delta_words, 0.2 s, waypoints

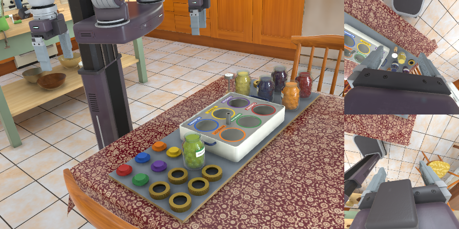R -361 299 927, 0 100 0, -33 0 -95, 94. L 73 351 1325, 0 100 0, 33 0 95, 94. Base. Camera 660, -5 48 88, 100 10 0

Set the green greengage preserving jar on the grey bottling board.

R left 1 down 2 near 4 tipaway 0 L left 1 down 1 near 4 tipaway 0 B496469480
